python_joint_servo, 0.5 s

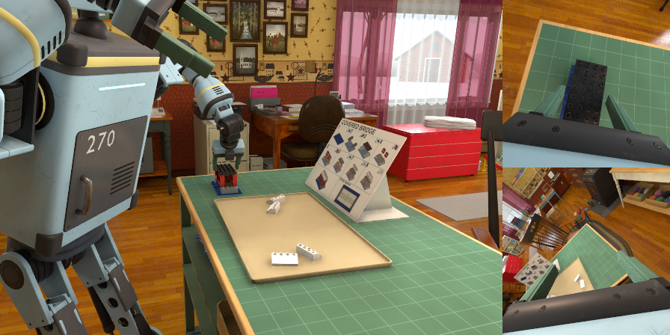R joints 91 59 -27 125 81 -87 -122, 457 -254 511, 74 39 -54, 20 -90 -39, 110. L joints 52 111 -84 124 -123 70 153, 127 627 92, -28 45 -85, 85 53 0, 76. Torso joints 480. Base. Camera 692 -797 501, -30 92 -26, 95 31 0
right.servo_j([1.596, 1.035, -0.474, 2.189, 1.415, -1.521, -2.127])
right.gripper.move(0.110)
left.servo_j([0.911, 1.939, -1.461, 2.164, -2.141, 1.227, 2.668])
left.gripper.move(0.076)
torso.move(0.480)
base.move(0.000, 0.000, 0.000)

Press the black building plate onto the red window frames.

right.servo_j([1.595, 1.035, -0.474, 2.189, 1.415, -1.521, -2.128])
left.servo_j([0.916, 1.985, -1.452, 2.162, -2.106, 1.200, 2.614])
